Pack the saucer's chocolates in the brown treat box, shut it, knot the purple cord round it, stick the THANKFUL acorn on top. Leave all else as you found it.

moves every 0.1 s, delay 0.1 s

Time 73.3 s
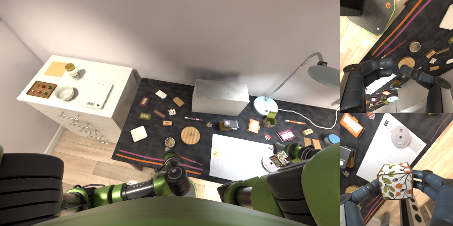C562 R628687284504600502545500411050t500466633i512534634m488534634e554655245 L502695286512597522454486588014t500516629i512485631m488485630e420653240 E500562

B494469508
B493464509
B492458510
B491454511
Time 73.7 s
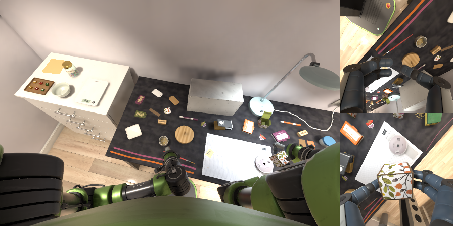C562 R627687285503600502545500411050t500466633i512534634m488534634e552655245 L501695287511597522454486588014t500516629i512485631m488485630e417653241 E500562

B490449513
B489445514
B489441515
B488438515
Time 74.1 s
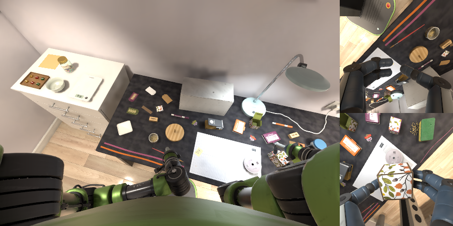C562 R627687284503600502545500411050t500466633i512534634m488534634e551655245 L501695286511597522454486588014t500516629i512485631m488485630e417653241 E500562

B488435516
B487434517
B487432517
B487431517
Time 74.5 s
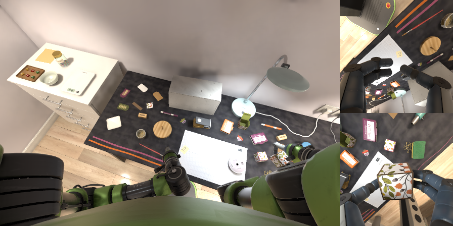C562 R627687285503600502545500411050t500466633i512534634m488534634e550655246 L501695287511597522454486588014t500516629i512485631m488485630e416653242 E500562

B487431517
B487431517
B487432517
B488433517
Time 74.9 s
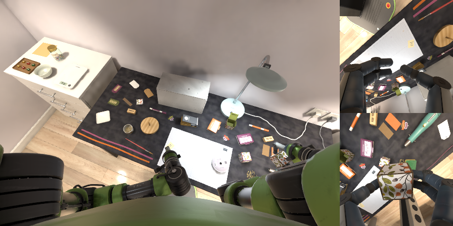C562 R627687285503600502545500411050t500466633i512534634m488534634e550655246 L501695287511597522454486588014t500516629i512485631m488485630e416653242 E500562

B488435516
B488438516
B488441515
B489445514
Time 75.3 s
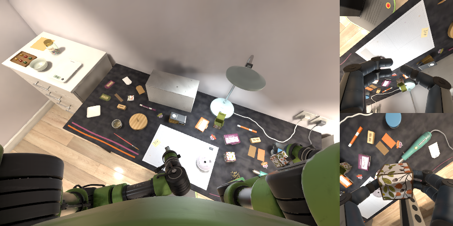C562 R627687285503600502545501411050t500466633i512534634m488534634e550655246 L501695287511597522454485588014t500516629i512485631m488485630e415653242 E500562

B490449513
B491453512
B492458510
B493463509
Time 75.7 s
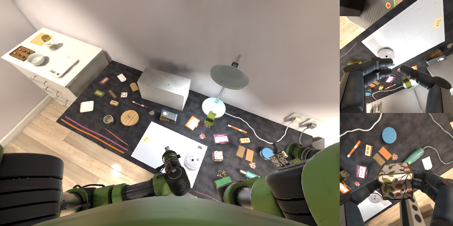C562 R627687285503600502545501411050t500466633i512534634m488534634e551655246 L501695287511597522454485588014t500516629i512485631m488485630e416653241 E500562

B494469508
B495475506
B496481505
B497487503
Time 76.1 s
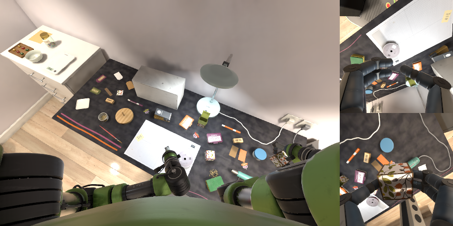C562 R626687285503600502545501411050t500466633i512534634m488534634e551655245 L500695287511597522454485588014t500516629i512485631m488485630e417653241 E500562

B499493502
hold
hold
hold
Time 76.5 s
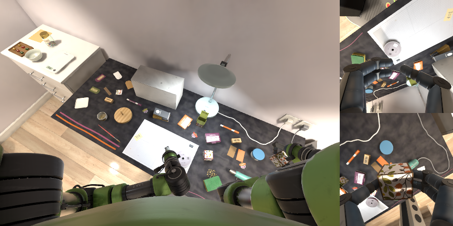C562 R627687285503600502545501411050t500466633i512534634m488534634e553655245 L500695287511597522454486588014t500516629i512485631m488485630e418653241 E500562

hold
hold
L510516485498509503500
L519533472495517506500
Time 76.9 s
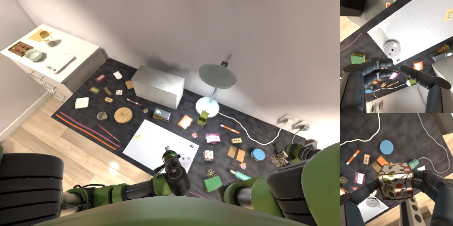C562 R627687285503600502545500411050t500466633i512534634m488534634e554655245 L501695286511597522454486588014t500516629i512485631m488485630e419653240 E500562

L526547461493524509500
L529550457491527509500
L529551456491528508500
L530551456490528507500
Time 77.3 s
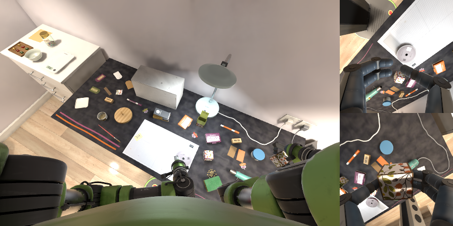C562 R627687285503600502545500411050t500466633i512534634m488534634e554655245 L510709274506599512480489597014t500516629i512485631m488485630e423654243 E500562

L530552456489528506500
L530552456489528505500
L528551458489526503500
L525550462490523502500
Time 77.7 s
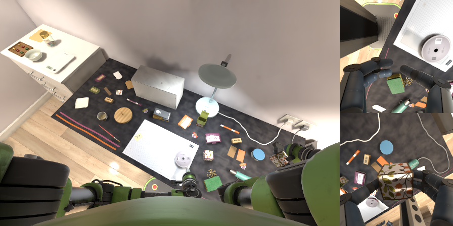C562 R627687285503600502545500411050t500466633i512534634m488534634e554655245 L519727260500600500512500599014t500516629i512485631m488485630e431655245 E500562

L517550473492517501500
L509546484
L503533493498505500500
hold
